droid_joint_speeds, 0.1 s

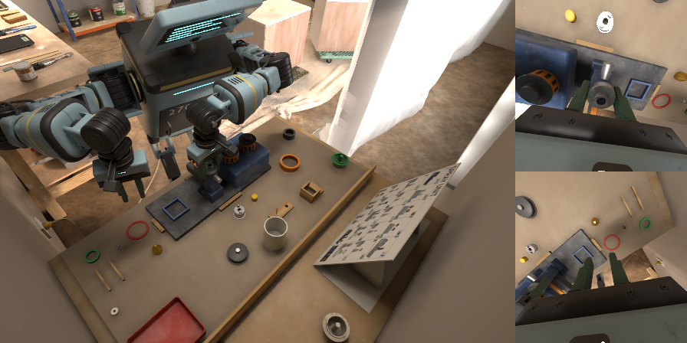R joints 146 57 -98 98 -73 104 -126, 490 -343 233, 0 -1 -100, -22 -98 1, 30. L joints 137 -6 -96 76 110 -87 93, 456 -112 154, 1 0 -100, 21 -98 0, 42. Torso joints 394. Base. Camera 1027 -373 835, -53 42 -74, 57 82 5

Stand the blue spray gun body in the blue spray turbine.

[0.00, 0.00, 0.00, 0.00, 0.00, 0.00, 0.00, 0.73, -0.11, 0.01, -0.07, 0.07, -0.10, 0.11, 0.05, 0.73, 0.000, 0.000, 0.000, 0.00]
